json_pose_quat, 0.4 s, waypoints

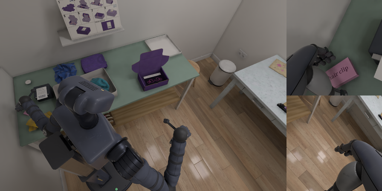R 415 -285 1043, -17 0 -99, 99 0 -17, 96, tips 15 -16 122, 21 106 124, 4 110 124, -12 109 120, -28 107 100. L -209 677 835, 0 0 -100, 56 -83 0, 76, tips 15 -1 124, 21 -93 126, 4 -92 125, -12 -93 122, -28 -94 107. Base. Camera 10 -316 2001, 40 34 -85, 72 -69 6
{"right": {"position": [0.415, -0.285, 1.043], "rotation": [0.059, -0.703, -0.706, 0.061], "gripper": 0.096, "thumb": [0.015, -0.016, 0.122], "index": [0.021, 0.106, 0.124], "middle": [0.004, 0.110, 0.124], "ring": [-0.012, 0.109, 0.120], "little": [-0.028, 0.107, 0.100]}, "left": {"position": [-0.209, 0.677, 0.835], "rotation": [0.001, 0.957, 0.290, -0.002], "gripper": 0.076, "thumb": [0.015, -0.001, 0.124], "index": [0.021, -0.093, 0.126], "middle": [0.004, -0.092, 0.125], "ring": [-0.012, -0.093, 0.122], "little": [-0.028, -0.094, 0.107]}, "base": [0.000, 0.000, 0.000]}

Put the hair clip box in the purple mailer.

{"right": {"position": [0.415, -0.284, 1.043], "rotation": [0.054, -0.705, -0.705, 0.055], "thumb": [0.015, -0.015, 0.122], "index": [0.021, 0.110, 0.122], "ring": [-0.012, 0.110, 0.120]}, "left": {"position": [-0.209, 0.677, 0.815], "rotation": [0.000, 0.957, 0.290, -0.002], "index": [0.021, -0.092, 0.125], "middle": [0.004, -0.093, 0.125], "little": [-0.028, -0.094, 0.108]}}
